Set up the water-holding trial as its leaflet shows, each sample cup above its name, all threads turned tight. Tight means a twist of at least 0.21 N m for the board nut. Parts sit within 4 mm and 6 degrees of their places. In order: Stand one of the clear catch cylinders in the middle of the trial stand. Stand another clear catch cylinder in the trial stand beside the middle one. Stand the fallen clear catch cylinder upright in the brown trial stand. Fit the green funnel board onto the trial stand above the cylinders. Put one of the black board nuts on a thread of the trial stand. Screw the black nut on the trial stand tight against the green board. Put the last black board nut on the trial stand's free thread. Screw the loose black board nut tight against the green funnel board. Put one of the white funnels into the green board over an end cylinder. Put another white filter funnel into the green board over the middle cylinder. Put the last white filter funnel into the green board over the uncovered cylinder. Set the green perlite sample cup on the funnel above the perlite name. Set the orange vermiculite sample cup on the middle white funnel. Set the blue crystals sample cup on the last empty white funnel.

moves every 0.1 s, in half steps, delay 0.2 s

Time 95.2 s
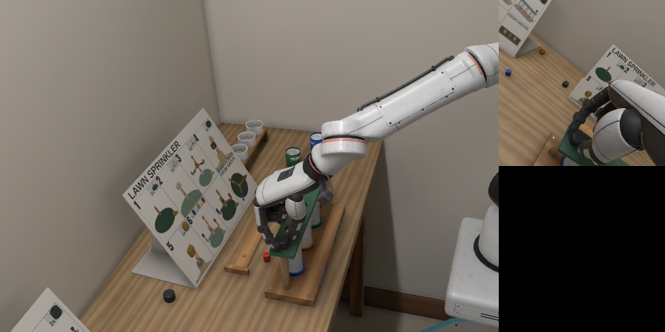C534 R497720490500600500404500528000t504552676i538579678m510563599r486559588l469557579e627628511

Rt513508497i493492496
Rt514509497i493492496
Rt514511496i493490496
Rt513512496i494489496
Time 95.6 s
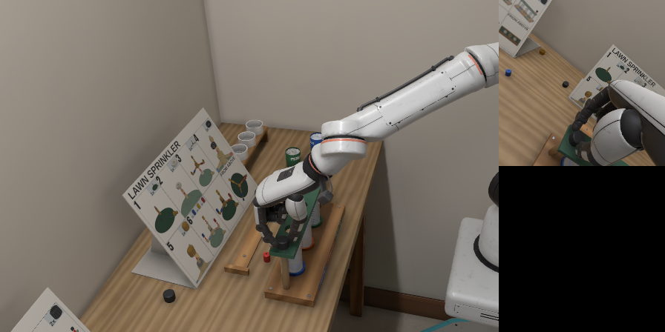C534 R497720490500600500404500528006t511546677i531584678m510563599r486559588l469557579e627628510

Rt511514496i495488496
Rt510515496
Rt502499500i498502500
Rt501496500i500505500
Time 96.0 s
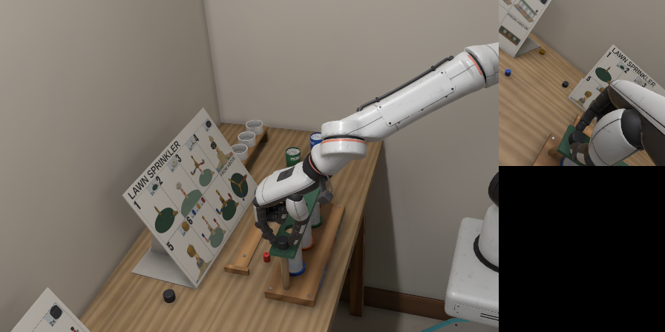C534 R497720490500600500404500528010t521544677i522587678m510563599r486559588l469557579e627628511

Rt499496499
Rt494498499i506502499
Rt487502500i512498500
Rt483507500i515494500
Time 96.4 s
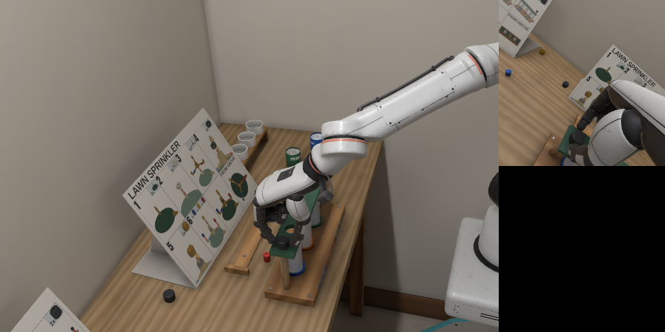C534 R497720490500600500404500528016t521540676i523591678m510563599r486559588l469557579e627628511

Rt486509500i512492500
Rt496510499i505491499
Rt505511499i497489498
Rt510512499i493487497
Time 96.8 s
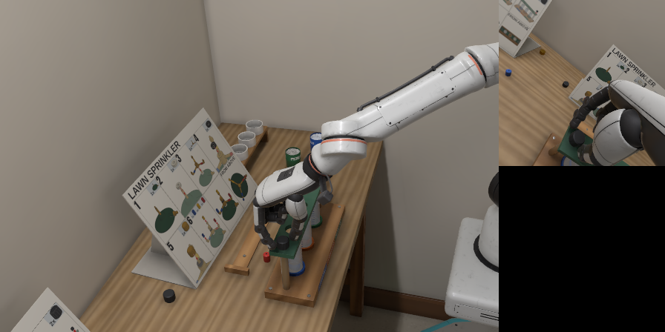C534 R497720490500600500404500528002t502549676i541583678m510563599r486559588l469557579e627628510

Rt512508500i494491498
Rt512508499i495492497
Rt512508499i495492497
Rt513509498i495492496
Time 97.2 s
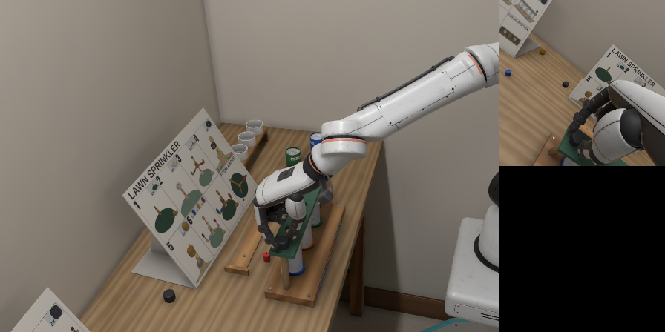C534 R497720490500600500404500528000t505550677i537580678m510563599r486559588l469557579e627628511

Rt514509497i494492496
Rt514510496i493491495
Rt514511496i493490496
Rt512513496i494489496
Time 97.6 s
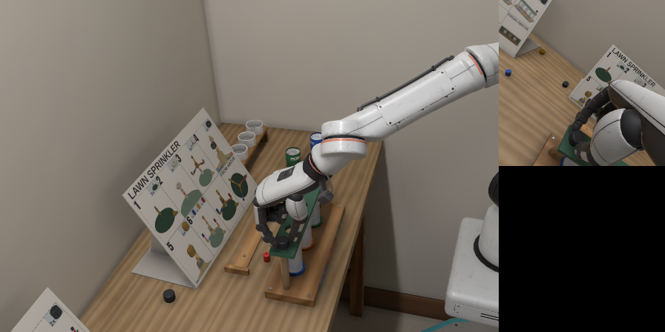C534 R497720490500600500404500528006t511546677i532584678m510563599r486559588l469557579e627628511

Rt510514496i496488496
Rt504500500i497501500
R503498500t501497500i499503500
Rt501496500i500504500
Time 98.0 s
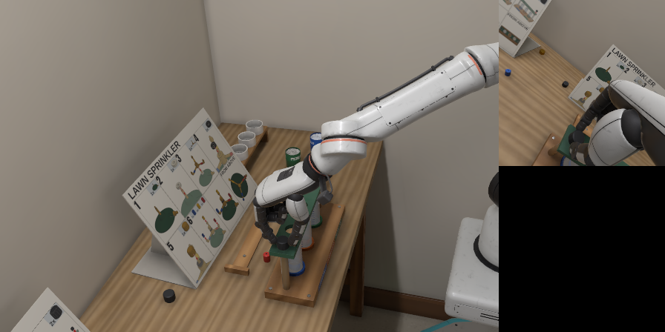C534 R497720490500600500404500528010t521544677i522588678m510563599r486559588l469557579e627628511

Rt497497499i503503499
Rt490500500i510500500
Rt484505500i515495500
Rt484509500i514492500
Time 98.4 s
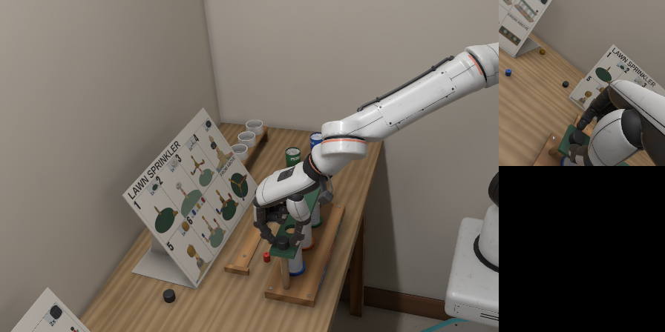C534 R497720490500600500404500528016t517540676i527591678m510563599r486559588l469557579e627628511

Rt492509499i508491499
Rt501510499i499490498
Rt509512499i494488497
Rt510512499i493488497
